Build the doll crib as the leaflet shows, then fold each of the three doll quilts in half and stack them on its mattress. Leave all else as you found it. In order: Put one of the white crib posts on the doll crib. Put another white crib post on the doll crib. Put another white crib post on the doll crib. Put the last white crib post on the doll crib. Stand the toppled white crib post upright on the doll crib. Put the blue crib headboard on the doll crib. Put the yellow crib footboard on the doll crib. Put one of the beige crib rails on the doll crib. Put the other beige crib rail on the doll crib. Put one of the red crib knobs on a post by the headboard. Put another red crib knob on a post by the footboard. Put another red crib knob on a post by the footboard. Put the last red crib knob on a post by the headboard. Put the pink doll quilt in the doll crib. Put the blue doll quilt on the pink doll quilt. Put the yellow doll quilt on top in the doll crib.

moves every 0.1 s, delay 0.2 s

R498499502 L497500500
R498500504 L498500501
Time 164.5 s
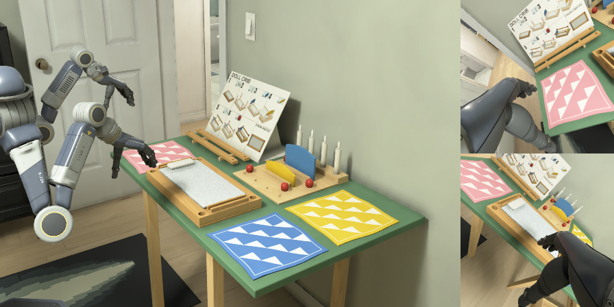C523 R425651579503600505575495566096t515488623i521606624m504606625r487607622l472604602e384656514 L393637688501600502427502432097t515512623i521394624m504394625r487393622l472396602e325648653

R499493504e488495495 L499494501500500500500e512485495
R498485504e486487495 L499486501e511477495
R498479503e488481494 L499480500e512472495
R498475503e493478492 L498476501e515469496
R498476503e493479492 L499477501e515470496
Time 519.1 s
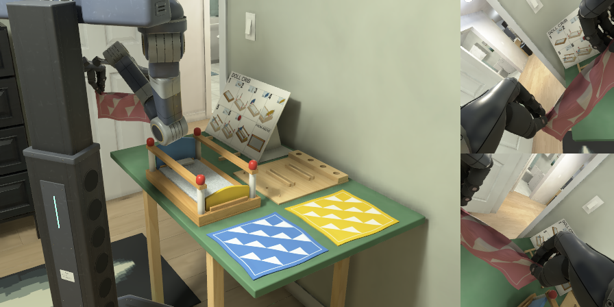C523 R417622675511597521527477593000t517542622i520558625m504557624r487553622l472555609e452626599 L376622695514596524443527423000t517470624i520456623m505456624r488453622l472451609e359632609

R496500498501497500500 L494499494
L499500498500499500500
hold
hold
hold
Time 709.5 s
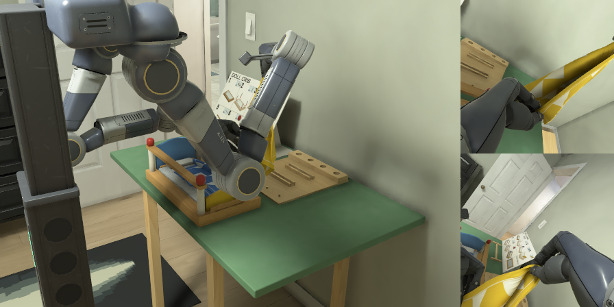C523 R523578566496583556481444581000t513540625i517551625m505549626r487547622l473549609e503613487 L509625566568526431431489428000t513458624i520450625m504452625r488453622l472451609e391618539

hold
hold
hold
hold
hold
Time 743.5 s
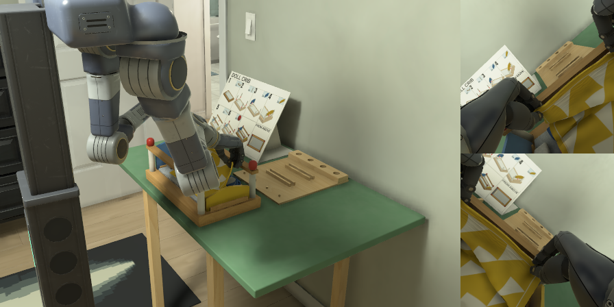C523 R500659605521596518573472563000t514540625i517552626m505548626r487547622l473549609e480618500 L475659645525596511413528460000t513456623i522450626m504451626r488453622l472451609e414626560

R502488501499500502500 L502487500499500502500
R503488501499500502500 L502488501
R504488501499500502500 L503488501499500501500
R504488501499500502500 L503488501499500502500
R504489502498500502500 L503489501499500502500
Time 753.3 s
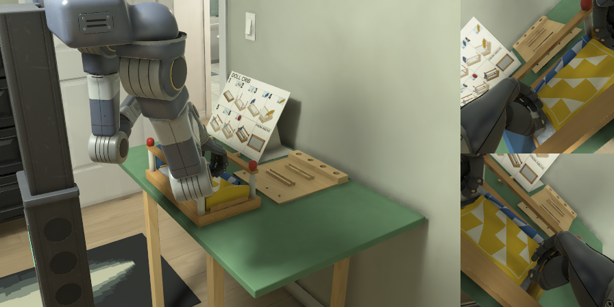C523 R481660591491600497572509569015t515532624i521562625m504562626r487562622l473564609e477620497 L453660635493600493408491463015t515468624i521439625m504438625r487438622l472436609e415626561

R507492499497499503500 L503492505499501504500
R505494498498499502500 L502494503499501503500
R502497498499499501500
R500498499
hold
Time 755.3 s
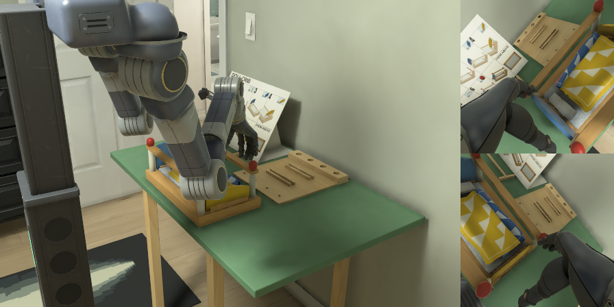C523 R502641577479597487557523579096t515488623i521606624m504606625r487607621l472604602e484620494 L449641659479597486406476477097t515512623i521395625m504393625r487393622l472396602e428619595

R515498480501497501500 L490498520500503500500
R515500480501497501500 L490498519500503500500
R515502480501497500500 L490499519500503500500
R515502481501497500500 L490500519500503499500
R514503481500497500500 L490500518500502499500
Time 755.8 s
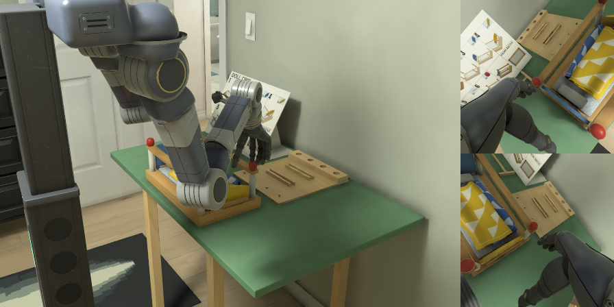C523 R511641566478597486551523583096t515488623i521606624m504606625r487607621l472604602e483622488 L444640671478597486405476482097t515512623i521395625m504393625r487393622l472396602e427613605

R514505481500497501500 L489500518500502500500
R514506480501497501500 L489500518500503500500
R514507480501497500500 L490501518
R511506484 L492501514500502499500
R508504489500498500500 L494501509
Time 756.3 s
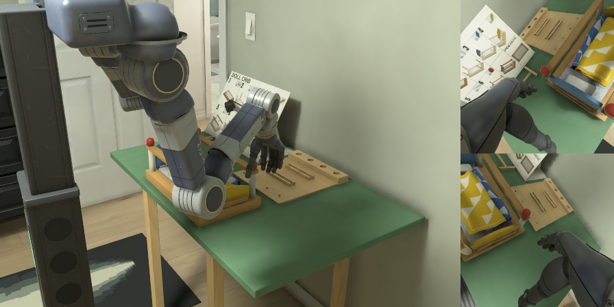C523 R519644556478597487546522586096t515488623i521606624m504606625r487607621l472604602e482623483 L438641682478597486404476487097t515512623i521395625m504393625r487393622l472396602e424606615

R504502494 L496500504
hold
hold
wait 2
L500499499
hold
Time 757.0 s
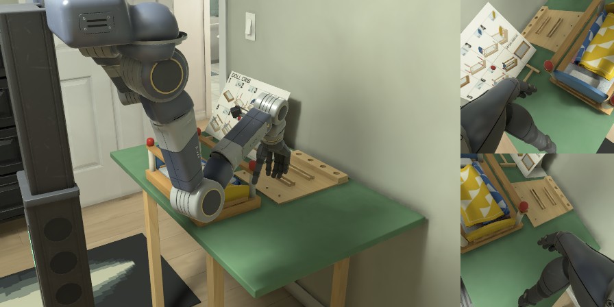C523 R522645552479597486544522587096t515488623i521606624m504606625r487607621l472604602e481624481 L436641686479597486403477489097t515512623i521395625m504393625r487393622l472396602e423602619

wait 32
R499499498 L499498498
R497496496 L496496497
R494492493501500499500 L493492496501500499500
R491488490502500498500 L488487494501500498500
R489485488502500498500 L485484493501500498500
R488484487501500497500 L484484493502500497500
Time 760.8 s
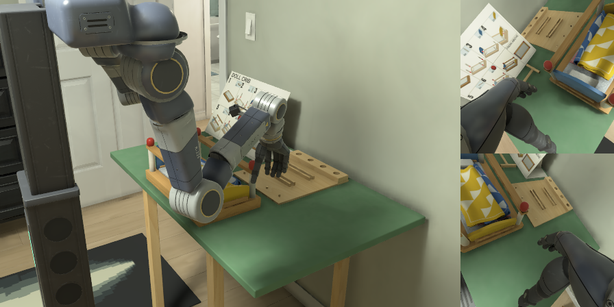C523 R521644551479597487544521587096t515488623i521606624m504606625r487607621l472604602e480624480 L435640685479597487403478488097t515512623i521395625m504393625r487393622l472396602e422602619

R488485487501500497500 L484484492502500497500
R488485487502500498500 L484484492501500497500
R488484487502500498500 L484483493501500498500
R488484488501500497500 L484483493502500498500
R488485488501500498500 L484484493502500497500
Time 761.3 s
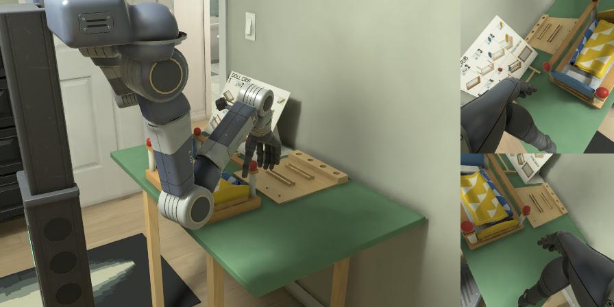C523 R515636545484598490545516588096t515488623i521606624m504606625r487607621l472604602e474625476 L426632682484598490402483488097t515512623i521395625m504393625r487393622l472396602e419603618

R490487489501500498500 L487487495501500498500e481501499
R493491492501500499500 L491490496501500499500e473501498
R496495496 L495495496e483501498
hold
hold
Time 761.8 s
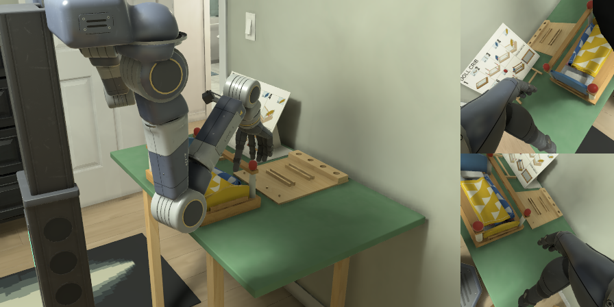C523 R509628540488599492546512588096t515488623i521606624m504606625r487607621l472604602e471626474 L419624680488599493402487488097t515512623i521395625m504393625r487393622l472396602e411604618

hold
hold
hold
hold
hold
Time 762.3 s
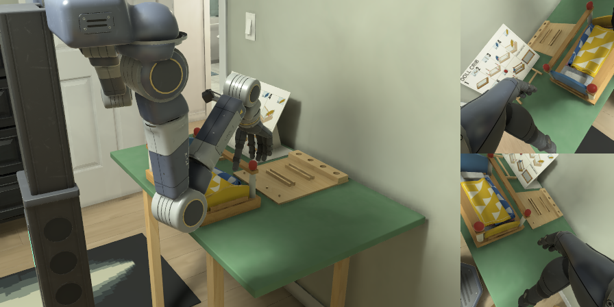C523 R509628540488599492546512588096t515488623i521606624m504606625r487607621l472604602e471626475 L419624679488599493402487488097t515512623i521395625m504393625r487393622l472396602e410604617

hold
hold
hold
hold
hold
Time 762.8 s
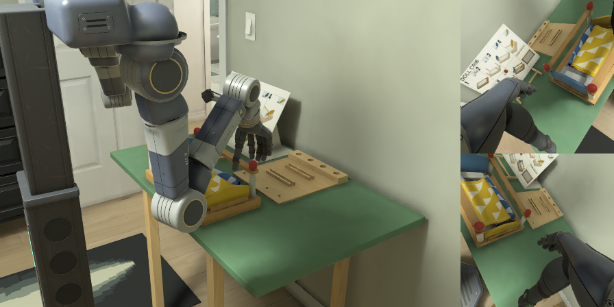C523 R509628540488599492546512588096t515488623i521606624m504606625r487607621l472604602e471626475 L419624679488599493402487488097t515512623i521395625m504393625r487393622l472396602e410604617

hold
hold
hold
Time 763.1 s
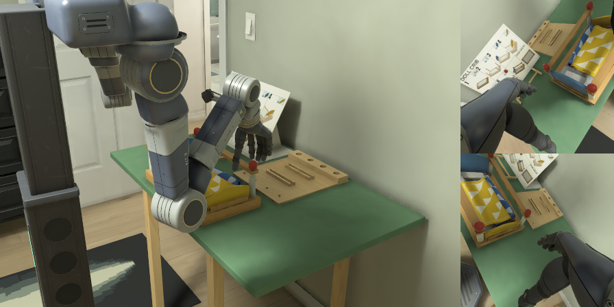C523 R509628540488599492546512588096t515488623i521606624m504606625r487607621l472604602e471626475 L419624679488599493402487488097t515512623i521395625m504393625r487393622l472396602e410604617

hold
hold
hold
hold
hold
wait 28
done
